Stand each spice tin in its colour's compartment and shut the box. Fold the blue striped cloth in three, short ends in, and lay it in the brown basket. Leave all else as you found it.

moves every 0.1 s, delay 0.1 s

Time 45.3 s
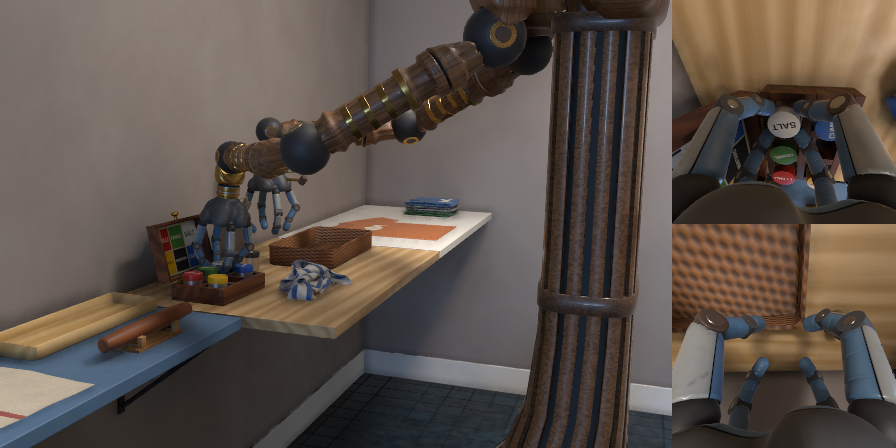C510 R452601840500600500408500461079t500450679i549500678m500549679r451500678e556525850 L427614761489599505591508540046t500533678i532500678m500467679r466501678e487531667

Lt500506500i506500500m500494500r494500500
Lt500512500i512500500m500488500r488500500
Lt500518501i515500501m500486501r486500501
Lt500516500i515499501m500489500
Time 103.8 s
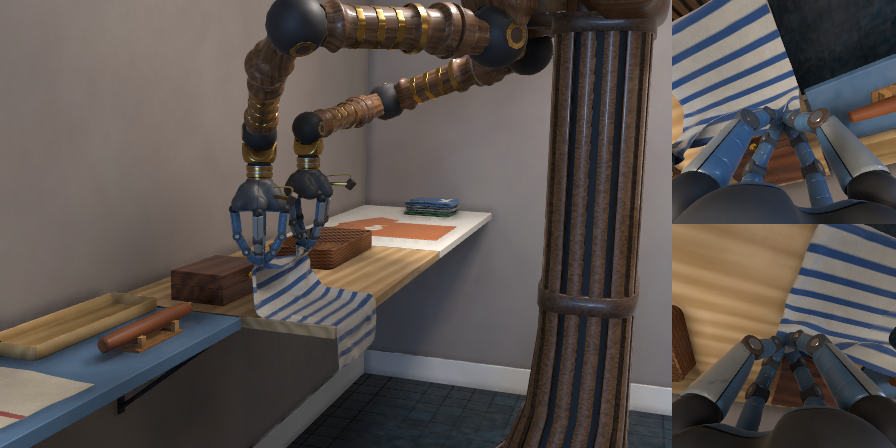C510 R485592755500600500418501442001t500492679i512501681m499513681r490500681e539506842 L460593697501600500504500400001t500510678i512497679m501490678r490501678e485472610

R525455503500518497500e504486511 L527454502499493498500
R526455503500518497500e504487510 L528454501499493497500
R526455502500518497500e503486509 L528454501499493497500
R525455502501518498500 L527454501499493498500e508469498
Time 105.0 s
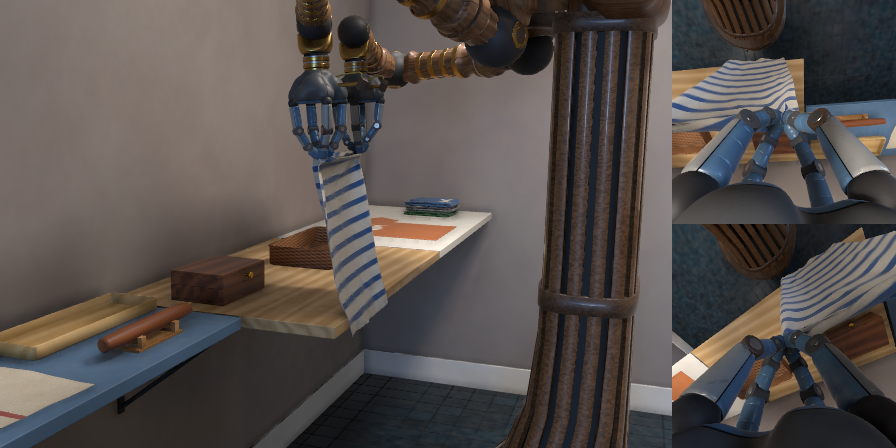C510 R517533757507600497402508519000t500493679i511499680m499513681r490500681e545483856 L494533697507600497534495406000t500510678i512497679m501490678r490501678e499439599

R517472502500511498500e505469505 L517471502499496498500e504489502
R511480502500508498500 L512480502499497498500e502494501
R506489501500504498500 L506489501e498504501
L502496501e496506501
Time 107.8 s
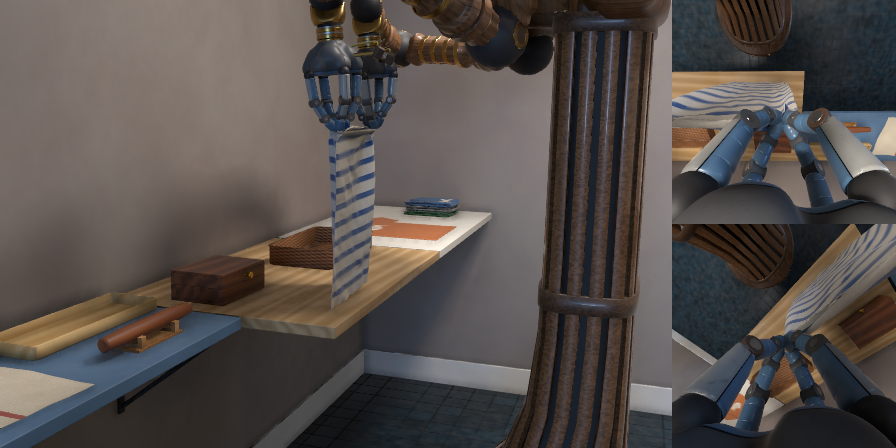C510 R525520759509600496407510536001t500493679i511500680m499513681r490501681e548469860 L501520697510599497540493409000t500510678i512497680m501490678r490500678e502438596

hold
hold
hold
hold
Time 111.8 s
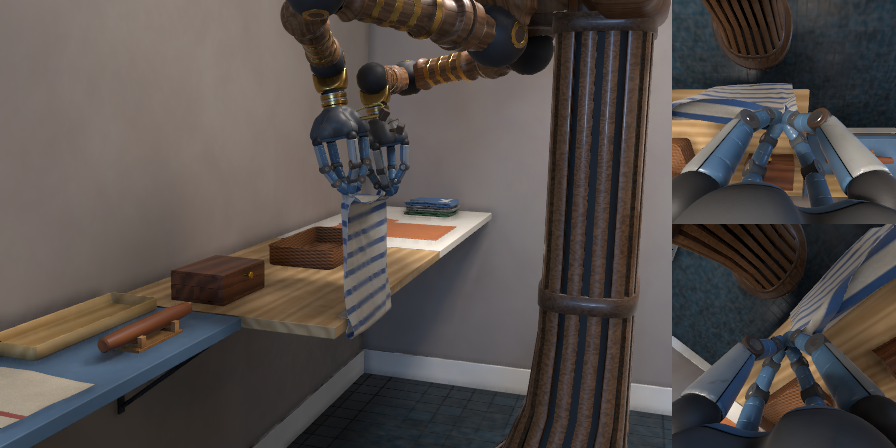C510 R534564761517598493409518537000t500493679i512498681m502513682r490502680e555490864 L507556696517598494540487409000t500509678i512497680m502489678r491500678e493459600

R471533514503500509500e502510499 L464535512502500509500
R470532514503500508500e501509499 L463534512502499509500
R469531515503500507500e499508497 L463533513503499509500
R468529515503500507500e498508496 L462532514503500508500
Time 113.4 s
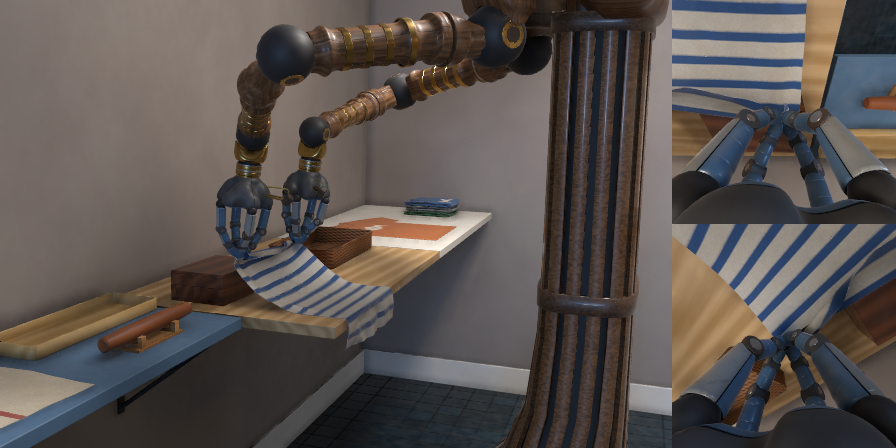C510 R478598782487599505408486537000t500494679i512498681m502513682r490502680e550499858 L444596719487599505541510409000t500509678i512497679m501490678r491499678e480486622

R521525494e504516498 L520526491
R513531497e502518495 L513532494
R508533500e501519493 L507534496
R506533500 L505532497
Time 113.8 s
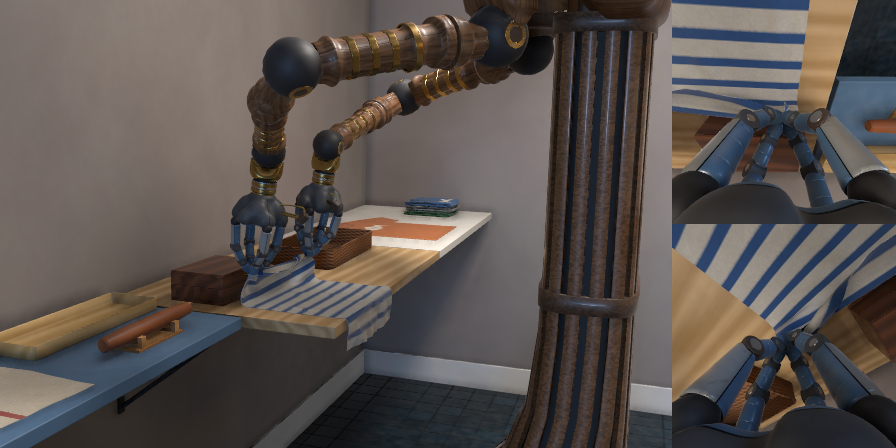C510 R486608779486599505408485537000t500494679i512498681m502513682r490502680e552505857 L453607715486599505541510409000t500509678i512497679m501490678r491499678e482493620

R505528500 L505527496e501517507
R506520500 L504520497
R504509502 L502509498
hold
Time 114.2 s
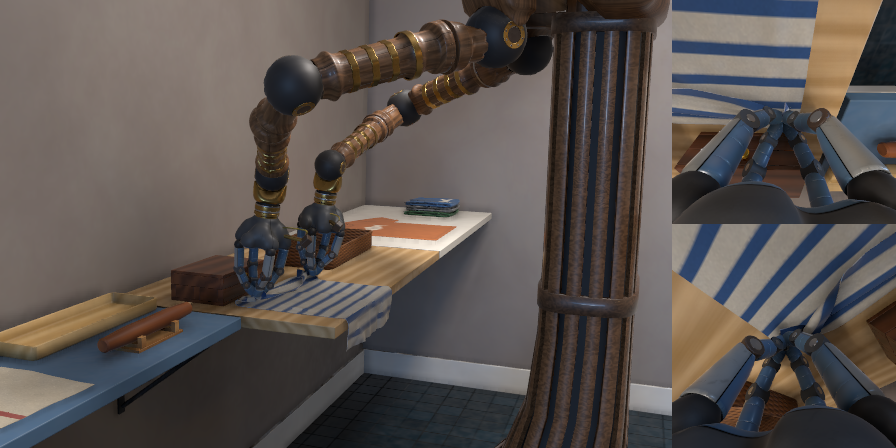C510 R488620779486599505408486537000t500494679i512498681m502513682r490502680e553512855 L455620715486599505541510409000t500509678i512497679m501490678r491499678e483500621

hold
hold
hold
hold
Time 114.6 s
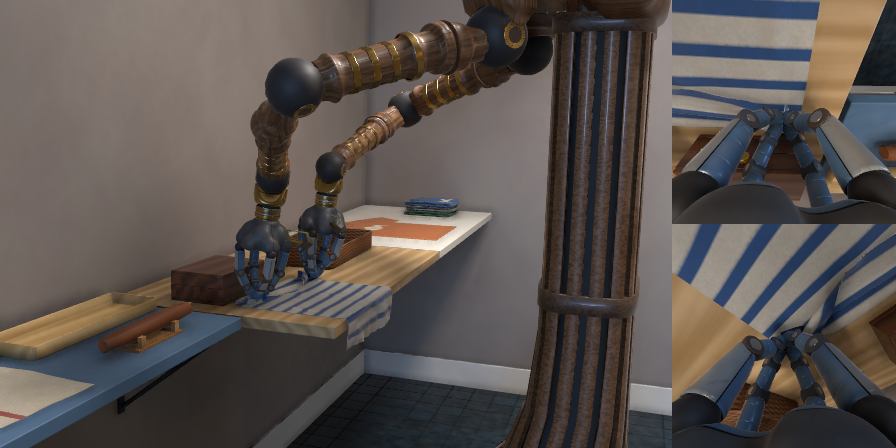C510 R488621779486599505408485537000t500494679i512498681m502513682r490502680e554513855 L455620715486599505541511409000t500509678i512497679m501490678r491499678e483501621

hold
hold
hold
R501499500500500500500 L501499500500500500500
hold
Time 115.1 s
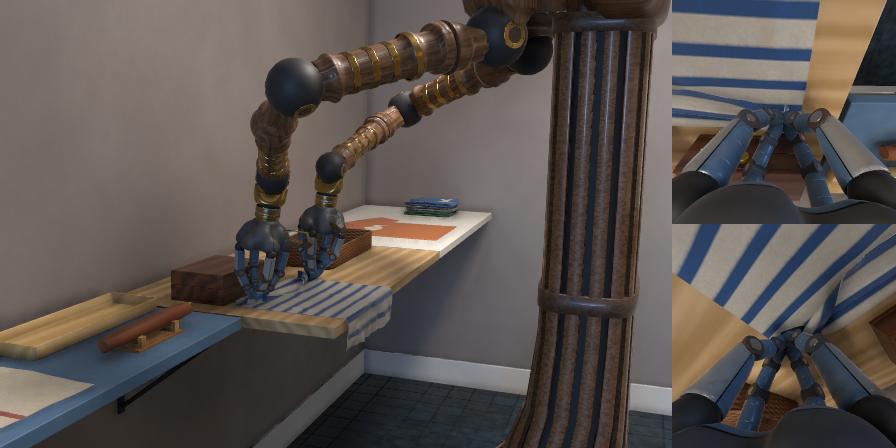C510 R488620779486599505408485537000t500494679i512498681m502513682r490502680e554513855 L455620715486599505541511409000t500509678i512497679m501490678r491499678e483501621

hold
hold
R501499500 L501499500500500500500
hold
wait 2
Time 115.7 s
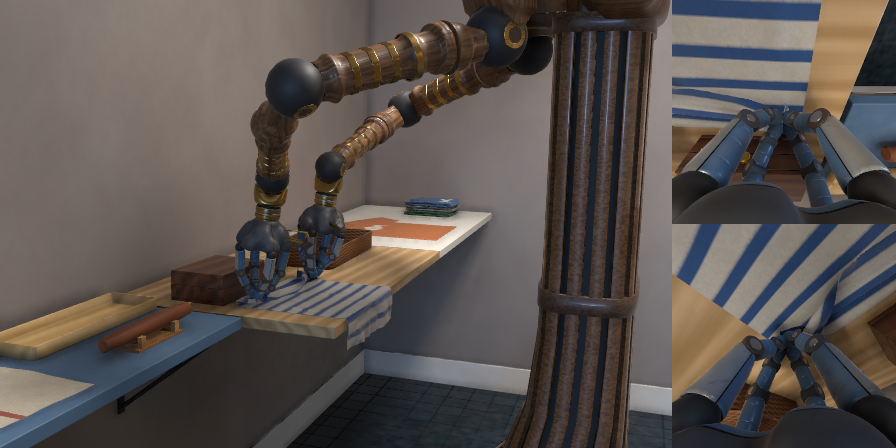C510 R488620778486599505408486537000t500494679i512498681m502513682r490502680e553513855 L455620715487599506541511409000t500509678i512497679m501490678r491499677e484501621

hold
Rt500524482i460502468m498458467r538498469 Lt500478484i464503471m499534473r532501474
Rt500504494i482502485m498480483r517498485 Lt500494493i483503486m499514487r513501488
Rt500483501i510502498m498507495r490498497 Lt500515501i508503497m499490498r488501499
Rt500481501i519502500m498516498r480498499 Lt500518501i517502500m499481501r479500502
Rt500481502i519503500m498519500r478499501 Lt500520503i519502502m499477504r479500504
Rt500489501i512501501m499513502r485499502 Lt500510501i512500502m499487503r488500503
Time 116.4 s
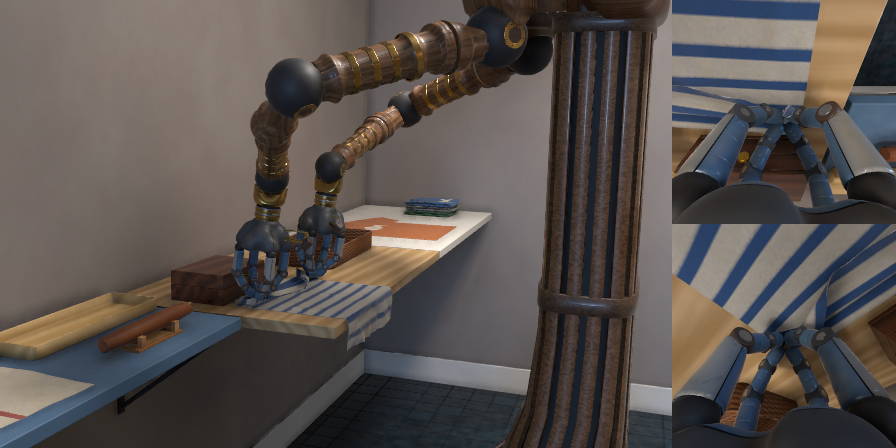C510 R488620779486599505408485537018t500480678i520499678m501518677r483500677e553513855 L455620715487599506541511409019t500522678i519500677m500483676r482500676e484501621

Rt500495500i503500500m500504501r495500501 Lt500503500i504500501m500496501
Lt500499500
R503493500i499500500r501500500 L503492499499500501500
R507480500501499500500r501500500 L506479497
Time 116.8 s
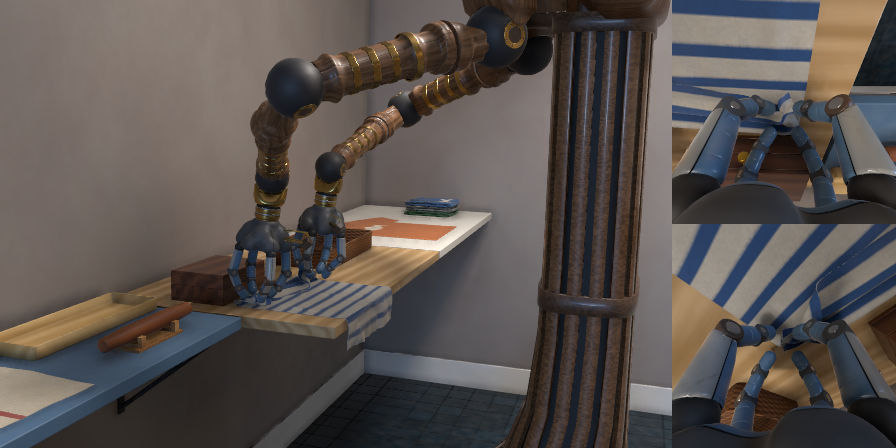C510 R488620778486599505408485537041t500470679i530500679m500530679r469500679e553513855 L455620715487599506541511409041t500531679i530500679m500470679r471500679e483501621

R513476497501494499500 L512475494499500500500
R519484492500487497500e496485503 L522484492499500498500
R521493488500483497500e494488500 L528494491499500497500
R521499487500482496500e494492498 L528499490498501496500
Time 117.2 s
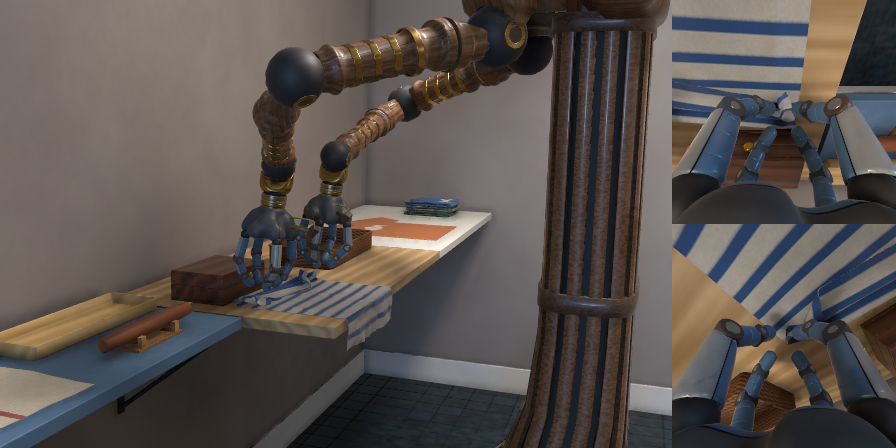C510 R493613777488599504405487527040t500470679i530500679m500530679r470500679e553508857 L460612712487599504541509409040t500530679i530500679m500470679r471500679e484496617

R522501488500482496500e494493497 L528501490498501496500
R522501488500482496500 L528502491499501496500
R522502488500482496500 L528502491499501496500e502499496
R522502487500482496500 L528501490498501497500
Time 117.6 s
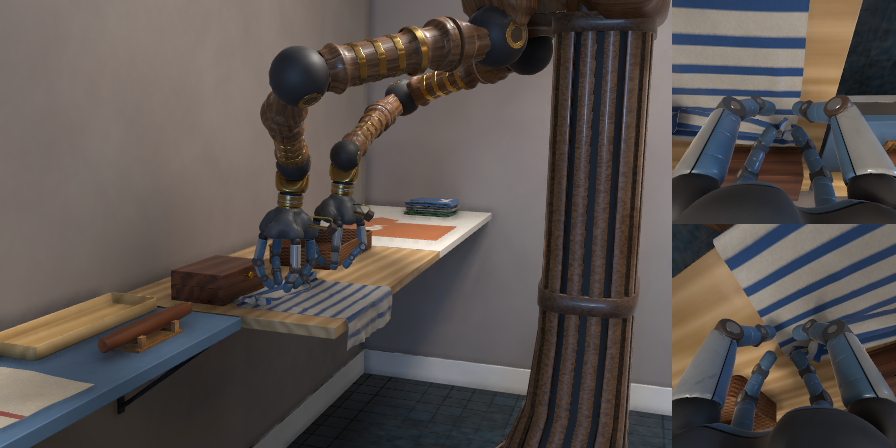C510 R502613771492600502400492500040t500470679i530500679m500530679r470500679e551504857 L472613708492600503540506409040t500530679i530500679m500470679r471500679e486496613

R522501488500482496500 L528501491498501497500
R522501489500483496500 L528502491498500496500
R518501490500485496500 L524501492
R514501493500489497500e492496493 L518500495499500498500
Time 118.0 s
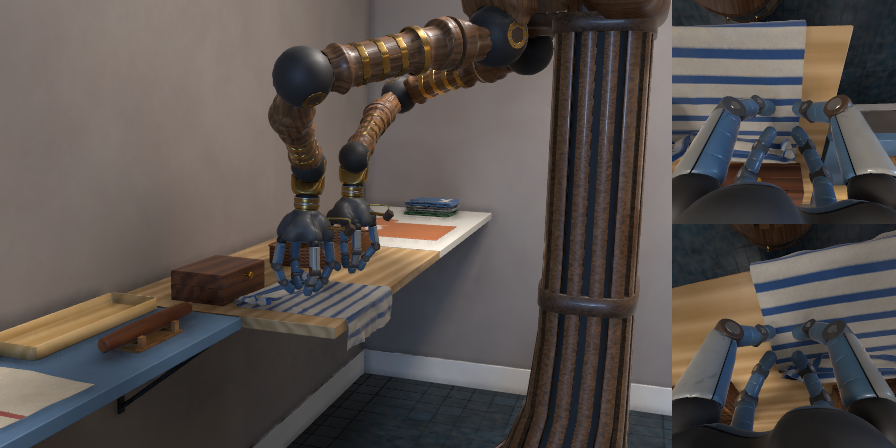C510 R511614765497600500404497473040t500470679i530500679m500530679r470500679e548502855 L484614704497600500539502408040t500530679i530500679m500470679r471500679e488496610

R509501496500494498500 L511500497
hold
R502499500500499500500 L502500500500501499500
hold
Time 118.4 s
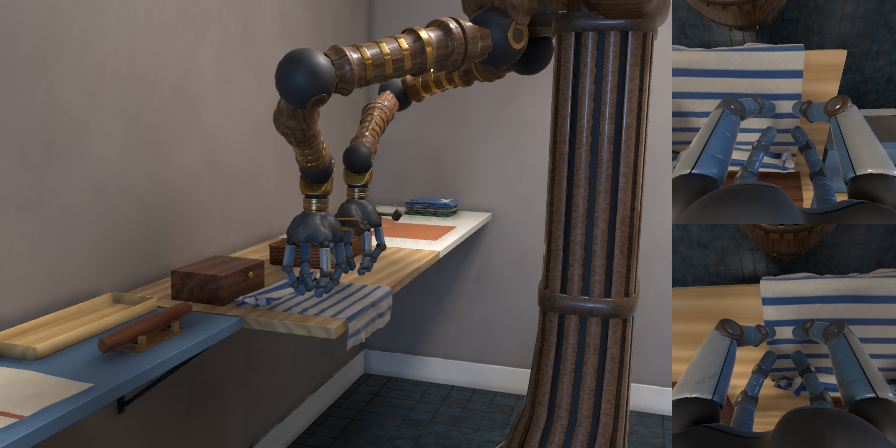C510 R515614763500600501407500462040t500470679i530500679m500530679r470500679e546501853 L489614702499600500539500408040t500530679i530500679m500470679r471500679e489497609

hold
hold
hold
R500500499 L500499500
hold
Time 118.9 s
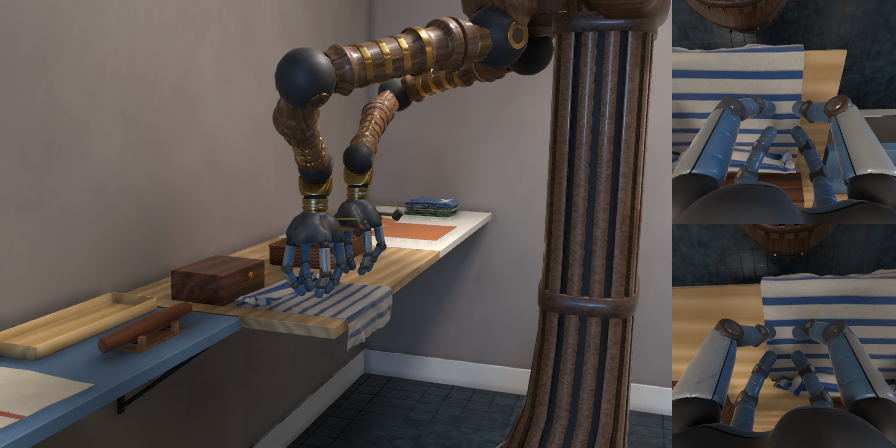C510 R515614763500600501408500462040t500470679i530500679m500530679r470500679e546501853 L489614702500600500539500408040t500530679i530500679m500470679r471500679e489497609

R500499500
hold
hold
R501508501 L503508502
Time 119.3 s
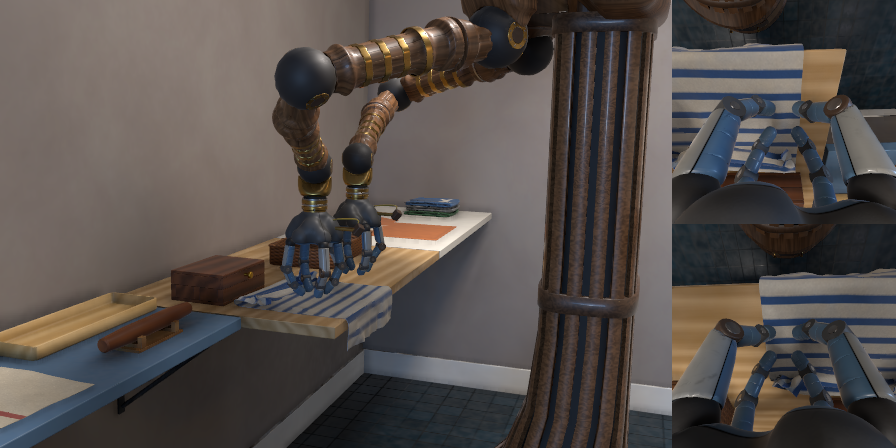C510 R515614763500600501408500462040t500470679i530500679m500530679r470500679e546501852 L489614702500600500539500408040t500530679i530500679m500470679r471500679e489497609

R501517501 L504517503
R502519500 L503518503
R502516500 L501515502e499509507
R501514501 L502514501e499508506
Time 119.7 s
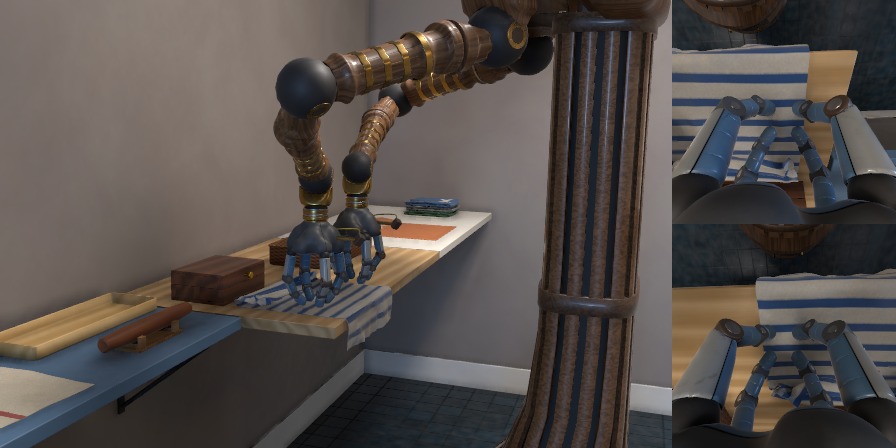C510 R515621763500600501408501462040t500470679i530500679m500530679r470500679e546505851 L490621703500600500539500408040t500530679i530500679m500470679r471500679e489501610

R502511501 L502512500
R502506500 L502506500
hold
R501503501t500500501
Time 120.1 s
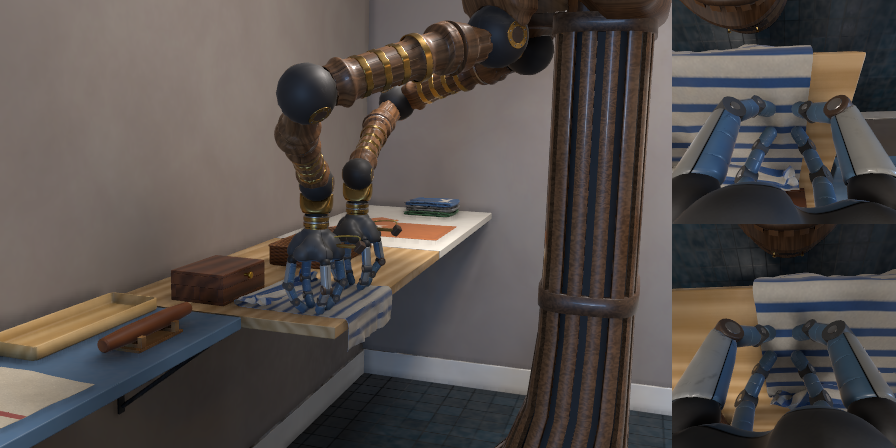C510 R515624763500600501408500462039t500470678i529500678m500529678r470500678e546508850 L490624702500600500539500408039t500529678i529499679m500470679r471500679e489503612

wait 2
Rt500502501i498500501m500498501r502500501 Lt500498500i498501500m500502500r502500500
Rt500504500i496500500m500496500r504500500 Lt500496500i496501500m500504500r505500500
Rt500505500i495500500m500495500r505500500 Lm500504500
Rt500505500i495500500m500495500r505500500 Lt500497500i496500500m500504500r505500500
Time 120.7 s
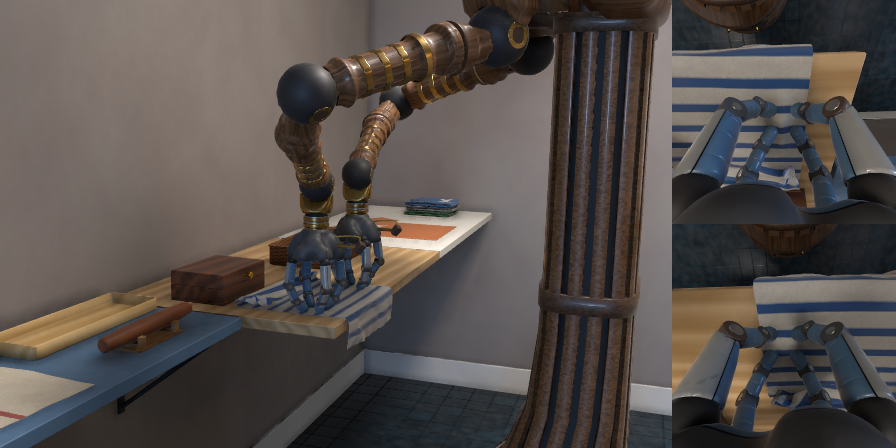C510 R515624763500600501408500462033t500474679i527500679m500527679r473500679e546508850 L490624703500600500539500408034t500526678i527500678m500473678r474500679e489503612

Rt500504500i495500500m500496500r504500500 L501502500t500497500i496500500m500504500r505500500
Rt500504500i495500500m500495500r505500500 Lt500497501i496500500m500504500r505500500
Rt500504500i495499500m500495500r505500500 Lt500497501i496500500m500505500r505500500
Rt500504500i495499500m500495500r505500500 Lt500496500i495500500m499505500r505500500
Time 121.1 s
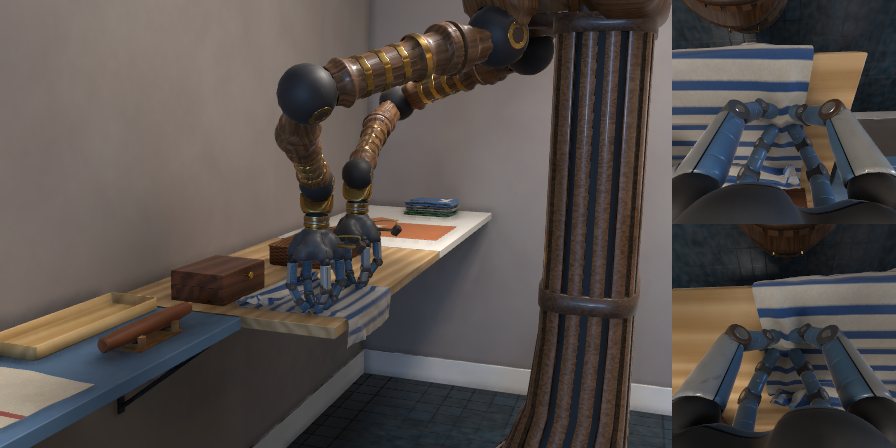C510 R515624763500600500408500462023t500480679i522501679m501523679r478500679e546508850 L490624703500600500539500408026t500522678i524500679m501476679r479500679e489504612

Rt500504500i495499500m499495500r505500500 Lt500496500i495501500m499505500r505500500
Rt500504500i500499500m499500500r505500500 Lt500496500i495501500m499501500r505500500
Rt500505500r505500500 Lt500496501i500501500r506500500
Rt500505500r505500500 Lt500495500r506500499
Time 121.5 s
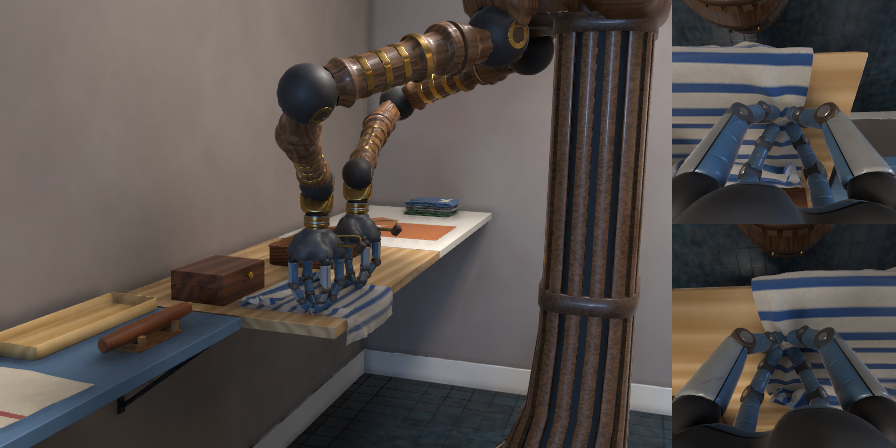C510 R515624762500600500408500462016t500485679i520501679m501520679r484500679e547508851 L490624703500600500538500408020t500517679i520499679m501478679r484500679e489504611

Rt500505500r505500500 Lt500499499r506500499
R501503501500500500500t500505500r506499500 Lt500501500r506501500
Rt500501499i498499499m499498499r502499499 Lr504502500
Rt500511493i482499491m499482491r517499489 Lt500489495i484501492m499516492r515501491
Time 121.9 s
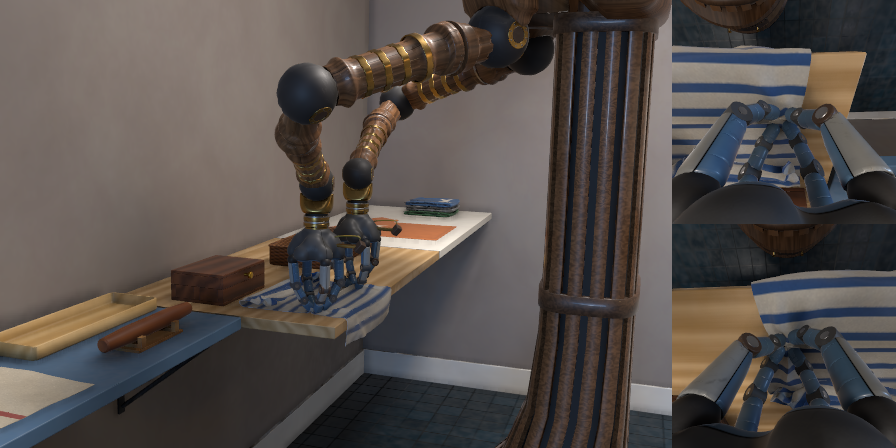C510 R515624763500600500408500462011t500490679i520501679m501521679r489501680e547508851 L490624703500600500539500408018t500516679i521499679m501478679r490499680e489503612

Rt500521486i468499480m499468480r531499477 Lt500478487i470501481m499530481r528501478
Rt500526481i463499472m499463473r539499468 Lt500471480i463500472m499537472r538502466
Ri466499474 Lt500474482i472498479m499533475r536504469
Li475498481
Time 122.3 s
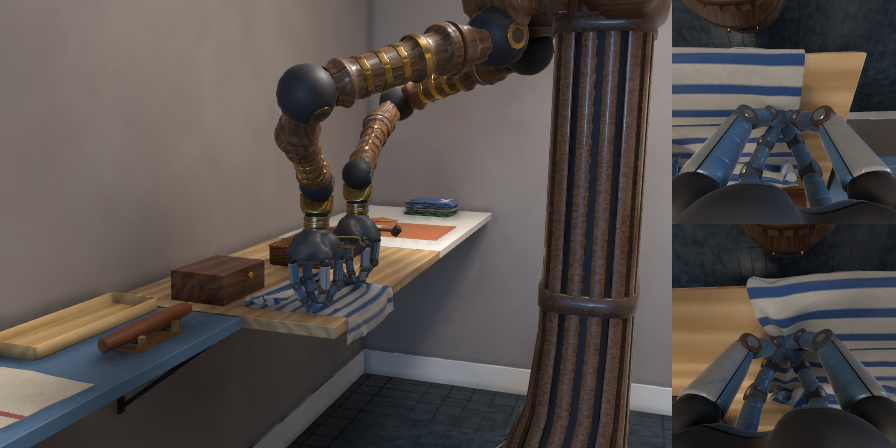C510 R515624763500600500408500462001t500493677i513501676m501514676r490501678e547508851 L490624702500600500539500408006t500512677i508502672m502486675r493496677e489504612

Rm499467475
hold
hold
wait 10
R501489501e498491502 L501488501
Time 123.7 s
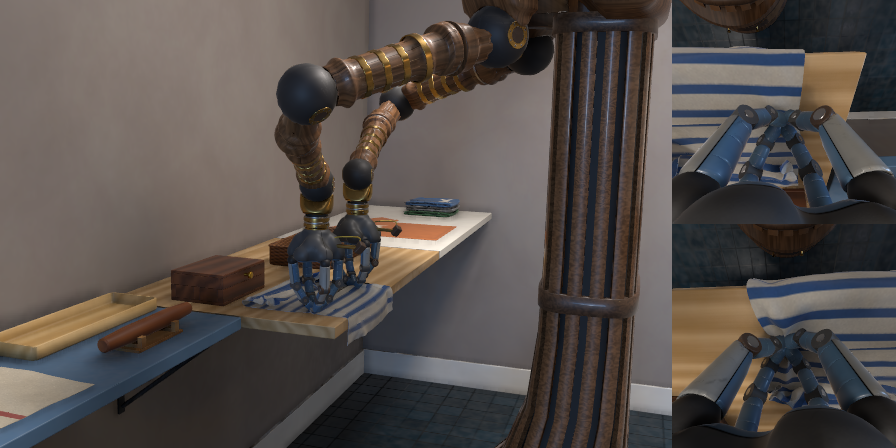C510 R515624763500600500408500462001t500493677i513501676m501514676r490501678e547508851 L490624702499600500539500408007t500512677i508502672m502486675r493495677e489504612

R502475501e497483504 L501474501
R503461500i470500477m498471478r537496470e498476507 L503461500r534505471
R505453499500500499500e498473508 L506454499500500499500
R507452498t500498502i505500504m498507505r500496501e498472507 L508452498499500498500
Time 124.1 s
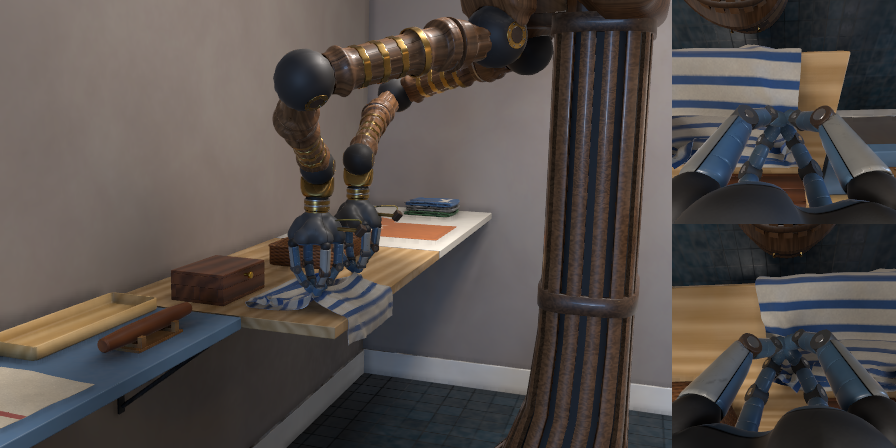C510 R515612763500600500408500462000t500494677i511500675m502510674r491504678e546501853 L490612702499600500539500408006t500512677i508502672m503486675r494495677e488497610

R506470499t500501502i502500504m498503505r503496501 L506469499
Ri500500503r506497501
R500500501500500499500t500506500i496500501m499497501r509498500
Rt500504499i494500500m499494500r506498498
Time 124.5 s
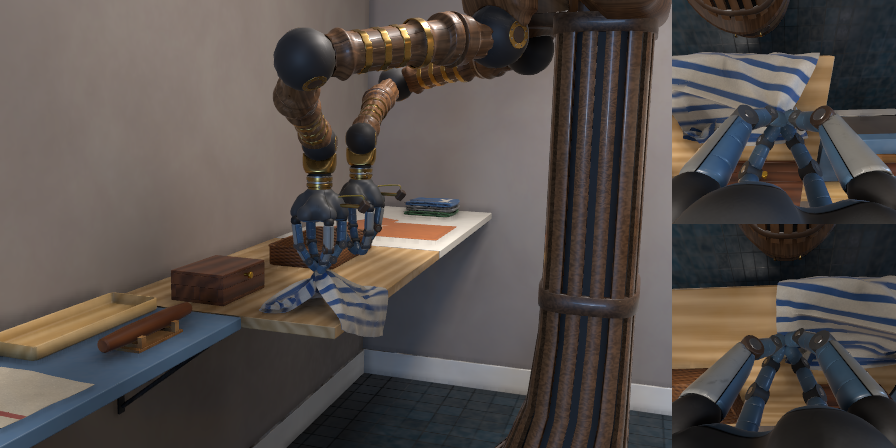C510 R517602762501600500408501462004t500491681i514500679m501514679r489502682e546494855 L492601702501600499539499408006t500512677i508502672m503486675r494495676e488489607

R501500500i493500499m499493499r505498496
Rt500504497i494500498m499494498r505498495
R502499501t500505496i495500497m499496497r508499495
Rm499496497
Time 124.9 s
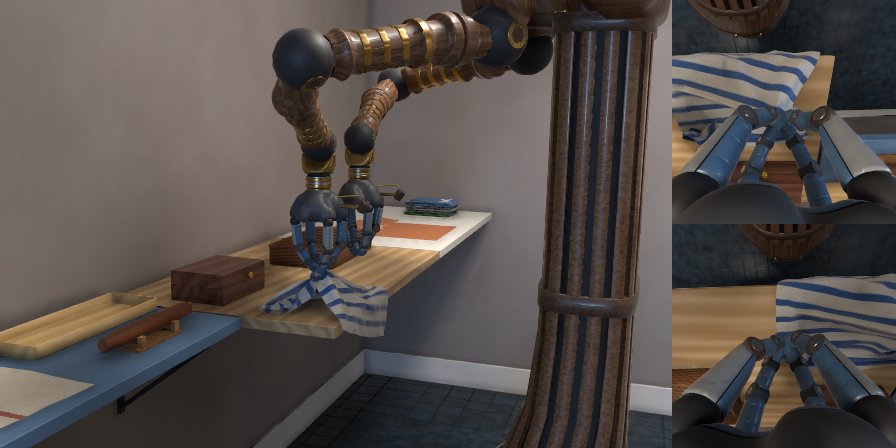C510 R517602762501600500408501462002t500490681i512500681m501512681r488501682e546494855 L492602702501600499539499408006t500512677i508502672m503486675r494495676e488489608

Rt500506496i493500496m499494496r510500495
Rt500507496m499493496
Ri493501496r510500495
Rt500506497
Rm500494497r509500495
hold
Rt500502498i497501498m500498498r505500496 L502507500
Rt500489500i508501499m500507499r493500498 L504518499500501501500
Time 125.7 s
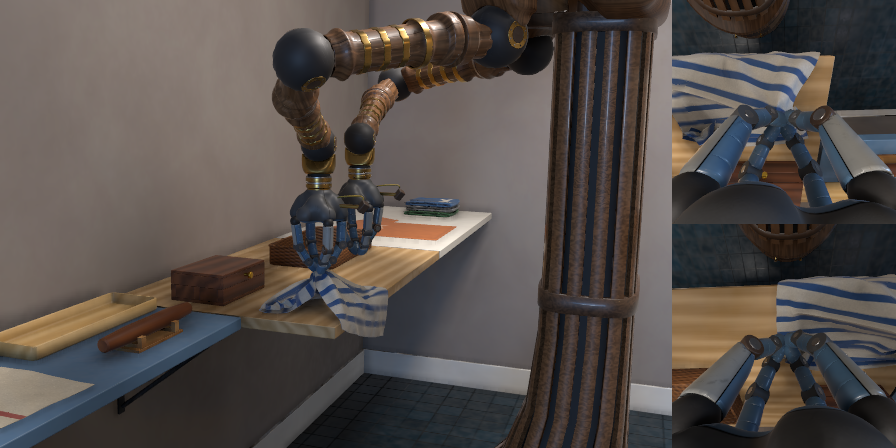C510 R517601762501600500408501462001t500491680i512500680m501512680r489501681e546494855 L492602702501600499539499408006t500512677i508502672m503486675r494495676e488489608

Rt500481499i517501499m500516499r479500501 L506525498500502501500
Rt500482500i517501500m500517500r480500500 L506527498501502501500
Rt500489499r487500499 L506525498
R501500500 L505521498500501501500
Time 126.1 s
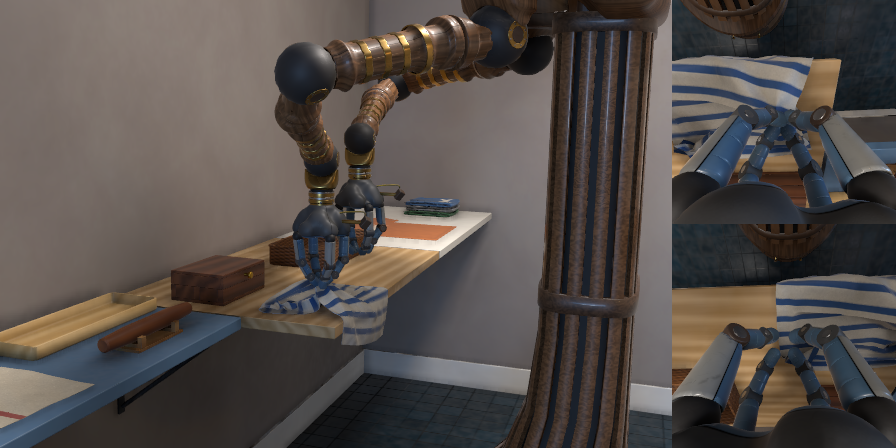C510 R517601762501600500408501462031t500474679i525501679m501524678r474501681e546494855 L494612701501600500537499407006t500512677i508502672m503486675r494495677e489496608

R503508497m499502500 L504514499500501501500e499507504
R505519494500501501500i500499500r500499500 Le498501504
R507526491500502501500
R508528490t500501500r501499500
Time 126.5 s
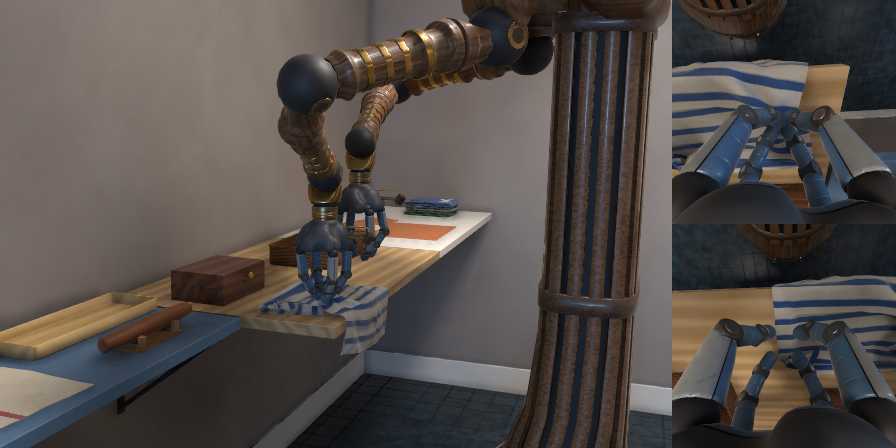C510 R517606761501600500407501462041t500470679i530501679m500530679r469501679e545497853 L495618700500600500535500407006t500512677i508502672m503486675r494495677e490499609

R507526492500501501500
R505523494e499515493
R504519496 L501499501
R503515498
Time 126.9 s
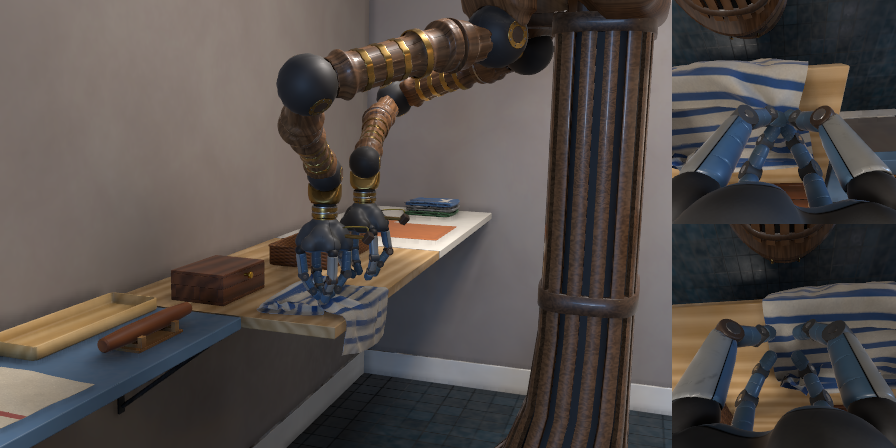C510 R520617757500600500407500464040t500470679i530500679m500530679r470500679e545506849 L495618700500600500536500407006t500512677i508502672m503486675r494495677e490499609

R502513499
R501512500
R501508501
hold
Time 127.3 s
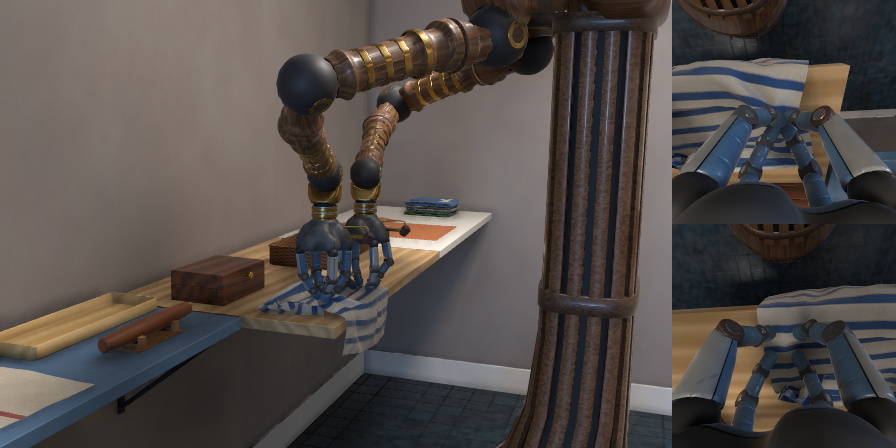C510 R520624757500600500407500464040t500471679i530500679m500530679r470500679e545510848 L495618701500600500536500407006t500512677i508502672m503486675r494495677e490499609

hold
Ri498500499
Rt500504500i494500499m500496500r504500500
Ri495500500
Rt500504500i496500500m500496500r504500500
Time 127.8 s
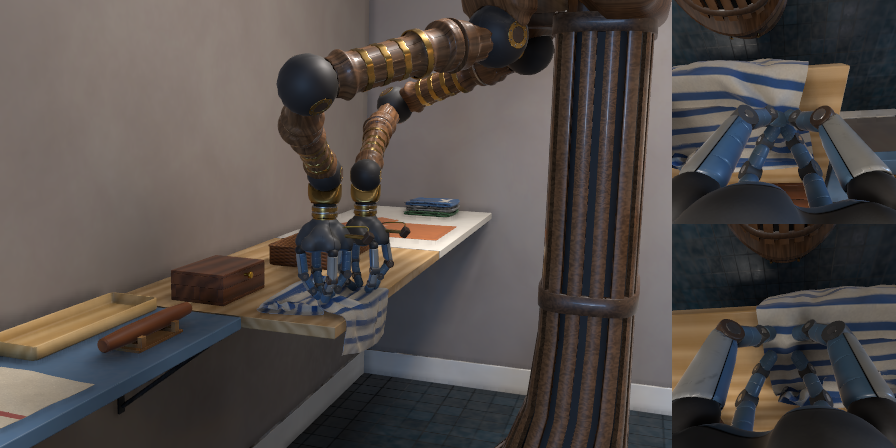C510 R520624757500600500407500464037t500472678i528500679m500529679r472500679e545510848 L495618700500600500536500407006t500512677i508502672m503486675r494495677e490499609

Rt500504500i495500500m500496500r504500500
R501502500499501500500t500504500i495500500m500496500r504500500
Rt500504500i495500500m500496500r504500500
Rt500503501i495500500m500496501r504500501
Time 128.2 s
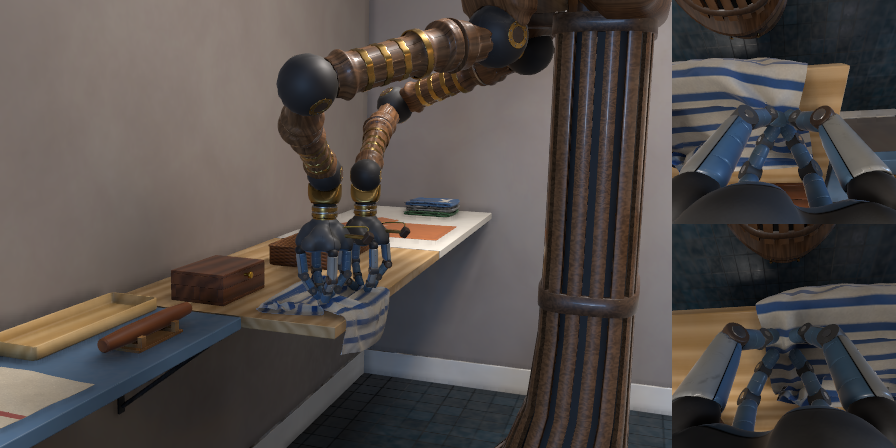C510 R520624757500600500407500464026t500478678i522500679m500524678r477500678e545510848 L495618701500600500536500407006t500512677i508502672m503486675r494495677e490499609

Rt500503501i495500500m500496501r504500501
R502502501t500504500i495500500m500495500r504500500
Rt500505500i494500500m500494500r505500500
Rt500505500i494500500m500495500r505500500
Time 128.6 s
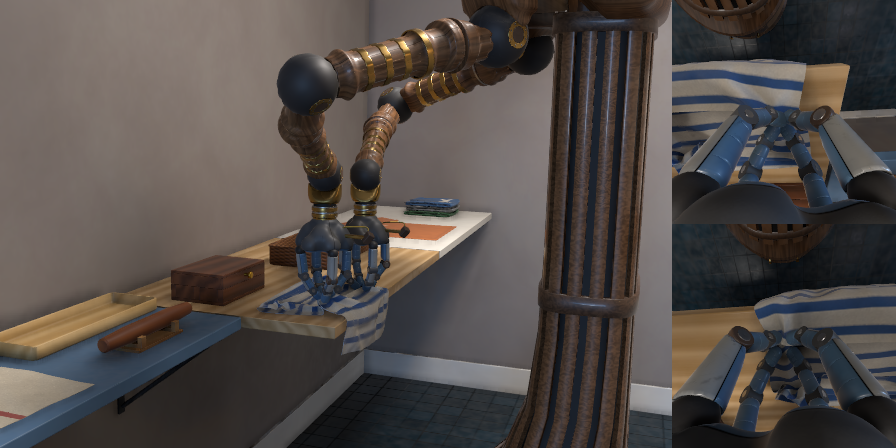C510 R520624757500600500406500465017t500483679i517500679m500519679r482500679e545510848 L495618700500600500536500407006t500512677i508502672m503486675r494495677e490499609

Rt500504500i494500500m500495500r504500500
Rt500505500i493499499m500494500r505500500
Rt500501499i498499498m500493499r506500499
Rt500504498i493500497m500494497r505500498
